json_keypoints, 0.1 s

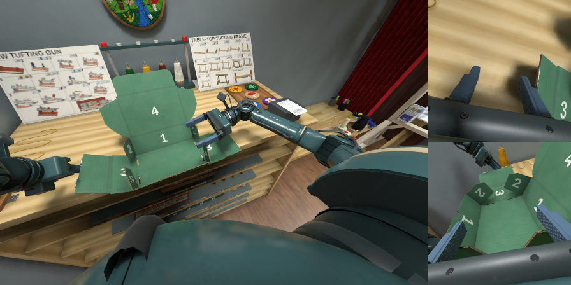R 475 -115 93, -2 98 -20, 100 2 -2, 110. L 486 276 61, 58 2 -82, 4 -100 1, 60. Base. Camera 104 -33 426, 65 -28 -71, -39 -92 0
{"right": {"points": [477.7, -232.4, 116.0, 410.5, -115.8, 94.0, 540.1, -113.6, 91.1]}, "left": {"points": [417.2, 273.7, 159.1, 488.1, 236.1, 61.4, 484.8, 315.8, 60.9]}, "base": [0.0, 0.0, 0.000]}

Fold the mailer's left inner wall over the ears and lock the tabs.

{"right": {"points": [476.8, -231.9, 104.2, 409.6, -115.4, 82.0, 539.1, -113.3, 79.1]}, "left": {"points": [416.9, 274.1, 159.4, 487.6, 236.4, 61.6, 484.3, 316.1, 61.0]}}
